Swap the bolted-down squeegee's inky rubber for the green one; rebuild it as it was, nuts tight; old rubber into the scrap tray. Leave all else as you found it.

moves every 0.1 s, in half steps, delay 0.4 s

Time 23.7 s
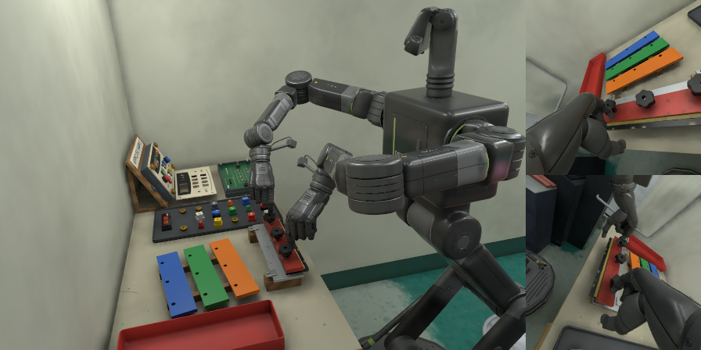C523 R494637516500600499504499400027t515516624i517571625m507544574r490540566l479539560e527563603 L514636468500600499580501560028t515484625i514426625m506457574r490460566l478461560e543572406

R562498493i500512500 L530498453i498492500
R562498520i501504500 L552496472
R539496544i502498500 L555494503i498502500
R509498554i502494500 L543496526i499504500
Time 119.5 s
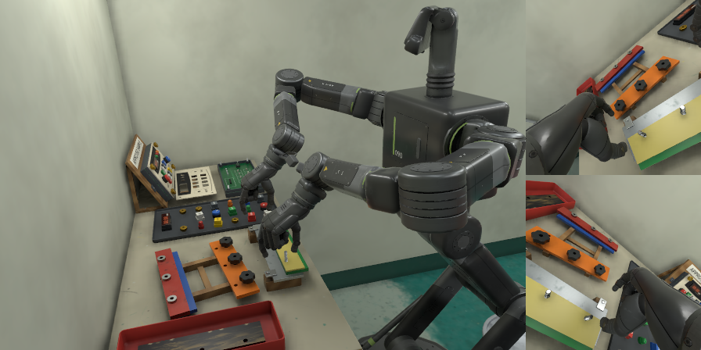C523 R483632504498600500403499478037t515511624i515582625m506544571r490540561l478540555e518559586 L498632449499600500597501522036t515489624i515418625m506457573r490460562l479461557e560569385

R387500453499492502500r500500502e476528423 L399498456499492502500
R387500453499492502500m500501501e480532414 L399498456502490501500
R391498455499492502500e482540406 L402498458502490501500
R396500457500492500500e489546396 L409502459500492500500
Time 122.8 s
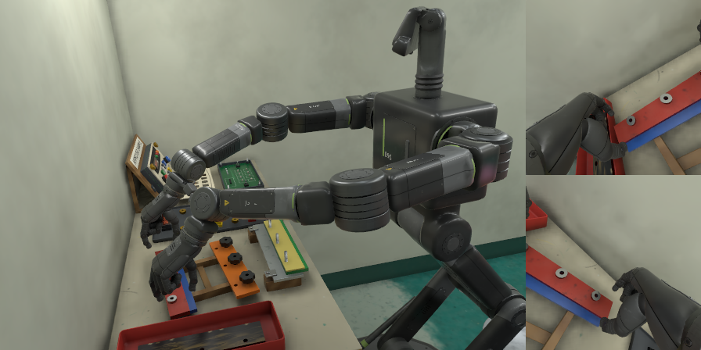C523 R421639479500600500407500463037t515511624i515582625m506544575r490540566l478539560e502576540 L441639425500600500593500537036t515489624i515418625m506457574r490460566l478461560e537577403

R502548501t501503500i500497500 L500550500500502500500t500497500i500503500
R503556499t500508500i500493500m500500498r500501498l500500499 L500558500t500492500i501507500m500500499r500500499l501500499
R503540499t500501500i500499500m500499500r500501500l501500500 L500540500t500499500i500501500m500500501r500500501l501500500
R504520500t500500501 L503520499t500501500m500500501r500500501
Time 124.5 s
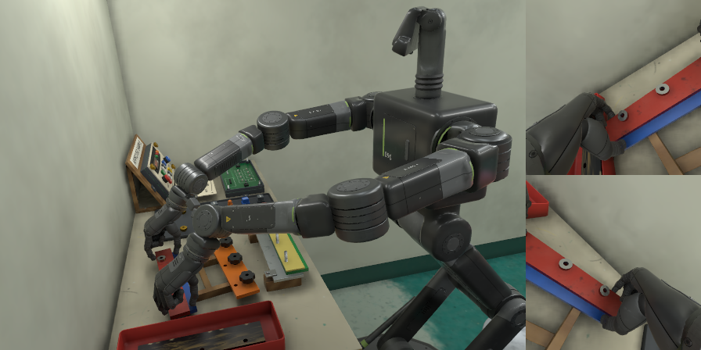C523 R421648479500600500407500463029t515516624i515576625m506544575r490540566l479539560e503582538 L442648425500600500593500536028t515484624i515424625m506457575r490460566l479461560e537583404

Rt501511498i501487498m500500497r500500497l500500497 Lt500495499i501506499m500500499r500500499
Rt501514497i502485497 Lt500490498i501512498m500500497r500500497l500500498
Rm500500497r500500497l501500497 Lt501485497i502515497l500500497
Rt501515497i502486497m500500497r500500497l501501497 L502498501m500500497r500500497
Rm500500497 Lt501485498i501514498m500500497r500500497l501500497
R502496501t501514498m500500497r500500497l500500498 Lt501486498m500500497r500500497
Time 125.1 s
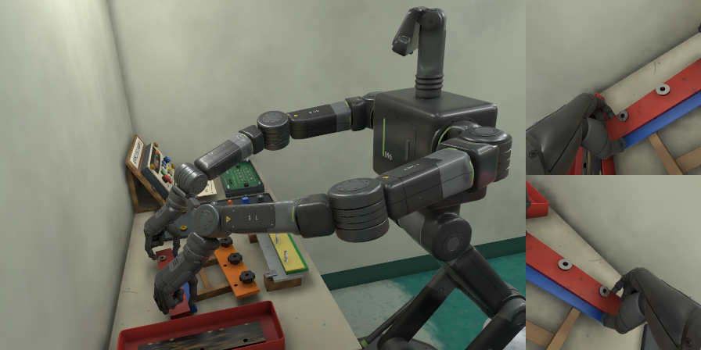C523 R421648479500600500407500463025t515519624i515574625m506544573r490540564l479539558e503582538 L442648425500600500593499536025t515481624i515425625m506457574r490460566l479461560e537583404

Ri501486497m500500497l500500498 Lm500500497r500500497l501499498
R502482501m500500497r500501497l500500498 L502484501m500500497r500500497l500500498
R504458502 L502460501
R515434505499502502500t501515497m500500497r500501498l500501499 L513436504t501485497m500500497r500499498l500500498
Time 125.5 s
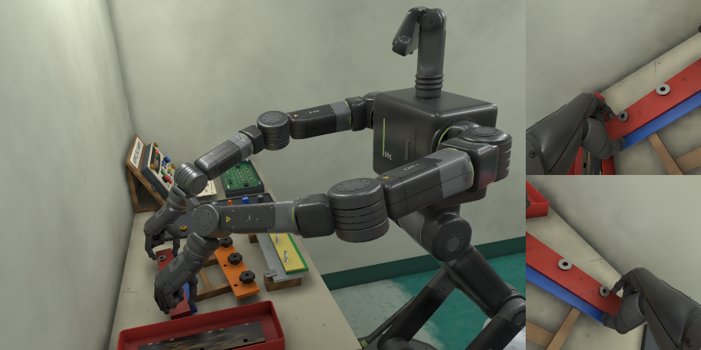C523 R421648479500600500407500463024t515520624i516573625m506544569r490540561l479540555e503582538 L442648425500600500593499536024t515481624i515427625m506457570r490460562l479461556e537583404

R539426515e494436557 L536426513500502500500e516454468
R568438529500504500500 L563438527500504500500e523456458
R594460540500506500500m500501499r499501499l500501499 L582458537500506500500i502514497m500499498r499499499l500499499e531468451
R611478546501508498500 L596478541500506500500e533478452
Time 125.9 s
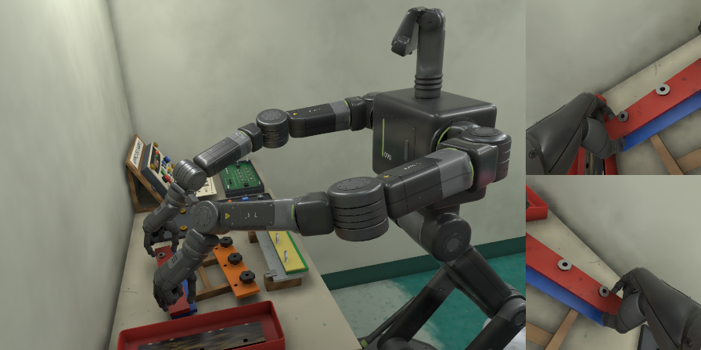C523 R421644479500600500407500463024t515520624i515573625m506544566r490541558l479540552e502581539 L441644425500600500593500536024t515481624i515427626m506456566r491460559l479461553e537581404

R615486548501506498500 L598486542500506500500e533484456
R611486546499506497500 L598486542501506498500m500499499r500499499l500499499e529484465
R611488546498506499500 L599486543501506498500e527486469
R611488546500508500500 L598486542501508498500e525486472
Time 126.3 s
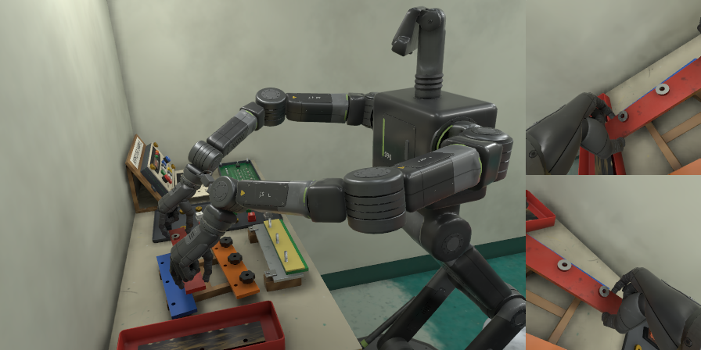C523 R434634485499600500406499466025t515520624i515573625m506544563r490542557l478541551e502568554 L454635430500600500594500533024t515480624i515427626m506456564r490459557l479460552e542573396

R615490546501508498500 L599490543501508498500e519492480
R614488545501508498500 L598488542498508499500e518490482
R614494545501508498500 L598494542498508499500e513494487
R610496544501508498500 L594494540501508498500e510498489
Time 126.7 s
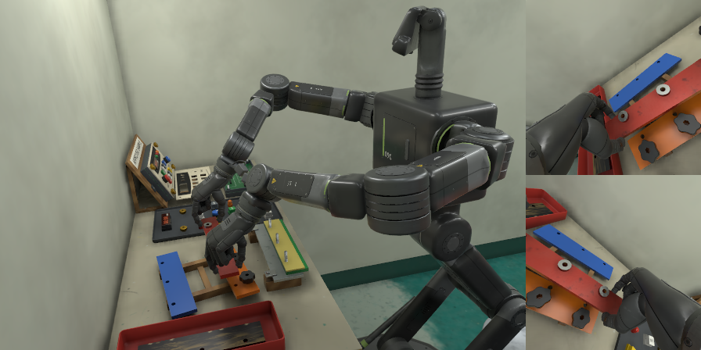C523 R458632495499600500404499471025t515520624i515573625m506545563r490542556l478541551e507559574 L475632440499600500596500529025t515481624i515427626m506455562r490458556l478459551e549570386

R602500542501508498500 L587500537501508498500e506502492
R574498530 L563498527501506498500e504500497
R538494514e505498512 L531492513e499494502
R512500504 L510500503e499496502
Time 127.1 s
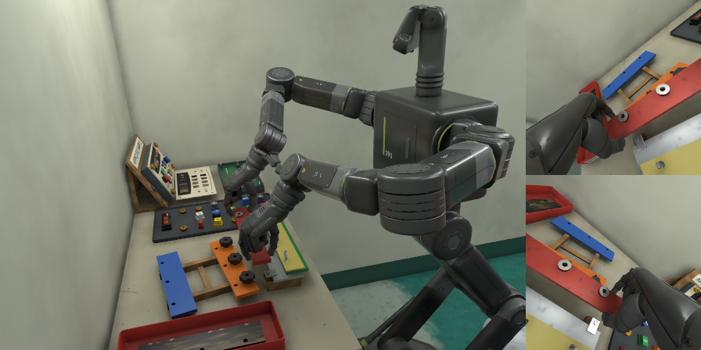C523 R477631503499600499403499476025t515520624i515573625m506545563r490542556l478541551e510556583 L491631447499600500597501524025t515481624i515427626m506455562r490458556l478459551e552568384

hold
R500494500
L502494501
hold
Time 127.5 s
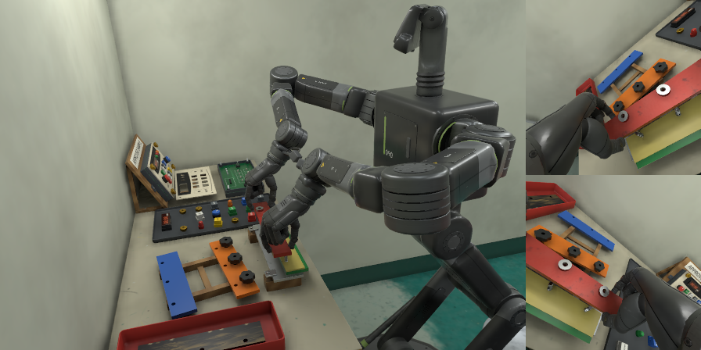C523 R489631508500600499402499478025t515520624i515573625m506545563r490542556l478541551e514556589 L501631452499600500598501521025t515481624i515427626m506455562r490458556l478459551e553568383

L504494500
R503496499
hold
hold
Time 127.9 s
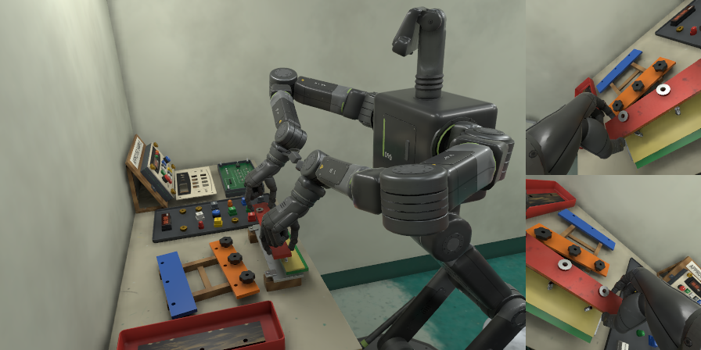C523 R489631508500600500402500478025t515520624i515573625m506545563r490542556l478541551e513558589 L501631452500600500598500521025t515481624i515427626m506455562r490458556l478459551e553568383

R503496499 B499500500
L504496502 B492500500
B483500500
B478500500
B484500500
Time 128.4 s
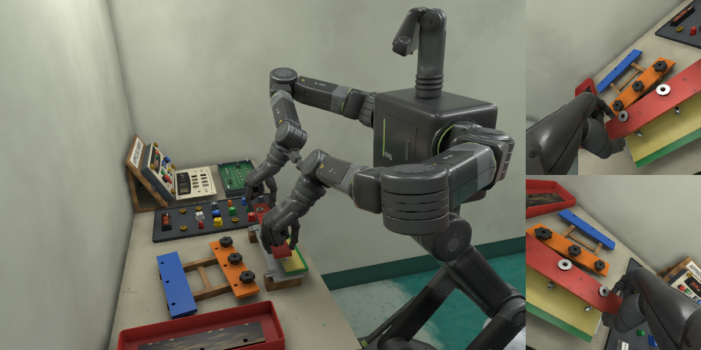C523 R489631508500600500402500478025t515520624i515573625m506545563r490542556l478541551e513557589 L501631452500600500598500521025t515481624i515427626m506455562r490458556l478459551e553568383

hold
hold
L487506496
hold
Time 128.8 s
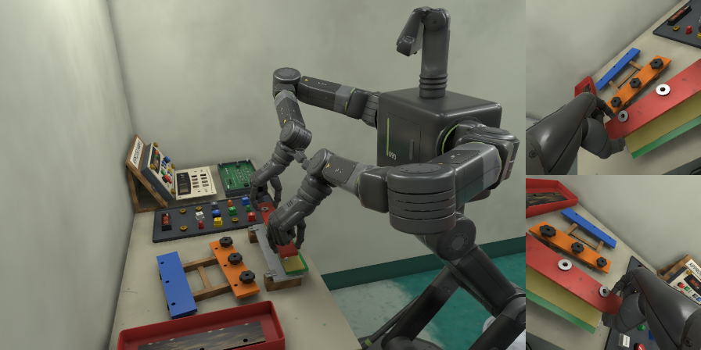C523 R495631509500600500402500478025t515520624i515573625m506545563r490542556l478541551e519557591 L506631453500600500598500521025t515481624i515427626m506455562r490458556l478459551e558568384

hold
hold
hold
hold
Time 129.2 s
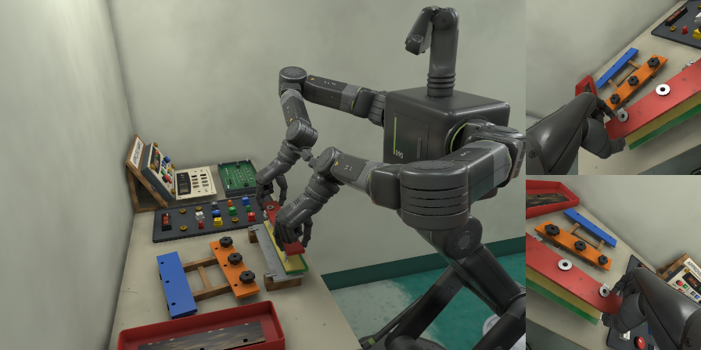C523 R496631510500600500402500478025t515520624i515573625m506545563r490542556l478541551e521558591 L508631453500600500598500521025t515481624i515427626m506455562r490458556l478459551e560568385

hold
hold
R500510500 L500510500
R500520500 L500520500
